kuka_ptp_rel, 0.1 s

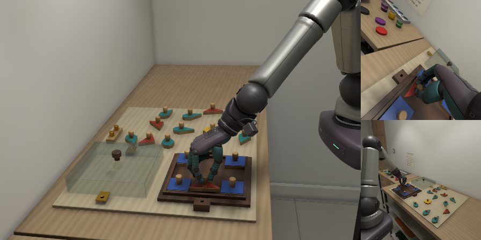R joints -34 30 -8 102 -46 17 67, 570 223 67, 4 0 -100, 100 3 4, 9, tips 16 34 124, 24 59 126, 6 58 125, -10 43 55, -22 42 51. Torso joints 643. Base. Camera 684 1126 626, -6 -92 -40, -100 8 -4

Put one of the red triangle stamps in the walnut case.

PTP_REL {A1 -1.78, A2 0.71, A3 -1.34, A4 -0.61, A5 0.05, A6 1.39, A7 2.64}
GRIP(0.0)
